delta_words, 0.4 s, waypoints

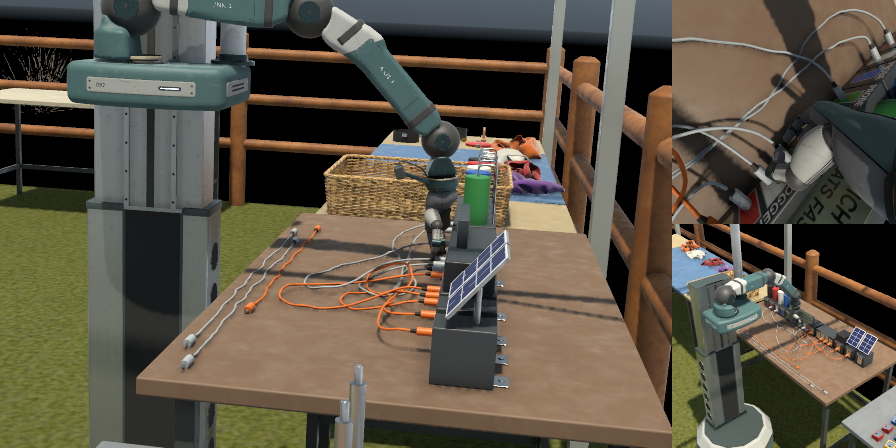R 224 461 1885, 5 80 -60, 10 59 80, 9, tips 20 30 105, 18 64 107, 7 44 66. Base. Camera 498, 1 21 98, 100 -4 0

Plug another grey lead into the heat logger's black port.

R left 50 up 40 away 20 tipaway 2 cw 12 tipright 6 open 2t498499501i499501500m500500508 B500500500
